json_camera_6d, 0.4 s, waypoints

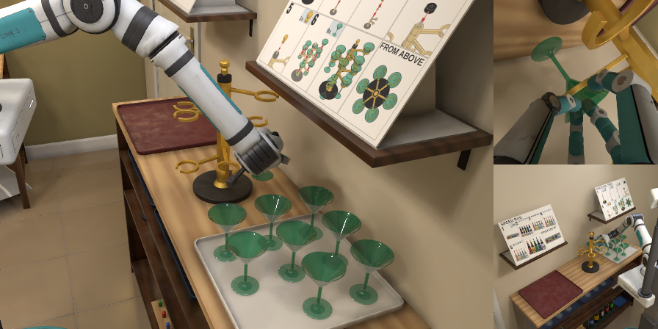R 41 -40 1207, 8 -7 99, 12 -99 -8, 6, tips 0 -2 143, 35 -11 146, 10 12 151, -8 12 150, -35 -11 147. Base. Camera 1587, 4 -87 -49
{"arm": {"position": [0.041, -0.040, 1.207], "rotation": [-0.990, -0.125, 0.067, 0.120, -0.990, -0.080], "gripper": 0.006, "thumb": [0.000, -0.002, 0.143], "index": [0.035, -0.011, 0.146], "middle": [0.010, 0.012, 0.151], "ring": [-0.008, 0.012, 0.150], "little": [-0.035, -0.011, 0.147]}, "base": [0.000, 0.000, 0.000]}

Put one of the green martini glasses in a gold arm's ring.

{"arm": {"position": [0.041, -0.039, 1.208], "rotation": [-0.990, -0.127, 0.066, 0.121, -0.990, -0.077], "gripper": 0.016, "thumb": [0.000, -0.011, 0.145], "index": [0.035, -0.012, 0.146], "middle": [0.012, 0.016, 0.151], "ring": [-0.011, 0.016, 0.150], "little": [-0.035, -0.012, 0.147]}, "base": [0.000, 0.000, 0.000]}
